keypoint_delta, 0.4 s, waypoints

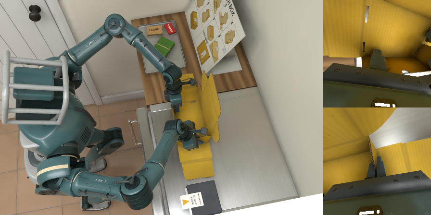R 124 1242 457, 52 85 6, 11 0 -99, 2. L 30 1239 609, 9 96 -26, 10 -27 -96, 0. Base. Camera 1262, -3 89 45, 100 3 0

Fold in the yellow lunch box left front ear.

R497531497506497491504496500 L519493523498503508497503517 B500500500
